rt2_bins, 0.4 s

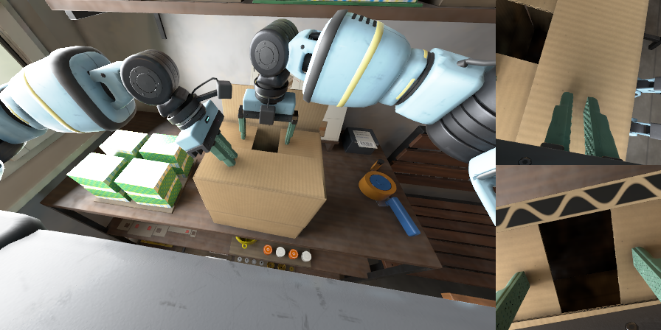R 511 17 286, 5 0 -100, -1 -100 0, 110. L 412 91 296, 1 -54 -84, -100 1 -1, 14. Base. Head 9 50. Camera 158 12 586, 63 10 -77, 15 -99 0

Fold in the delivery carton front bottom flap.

0 131 121 161 127 101 126 93 128 128 127 128 128 128 223 128 128 128 128 128
